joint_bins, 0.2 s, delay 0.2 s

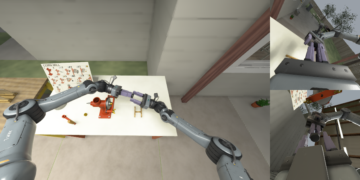R joints 51 25 -91 75 22 44 -107, 517 93 268, 8 96 26, -99 4 14, 55. L joints 61 53 -83 87 -20 51 -93, 520 118 276, -1 -99 -15, -80 -9 59, 12. Torso joints 552. Base. Camera 227 15 831, 52 12 -85, 22 -98 0

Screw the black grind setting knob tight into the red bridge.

128 128 128 128 128 128 128 2 128 128 128 128 128 128 128 96 128 128 128 128
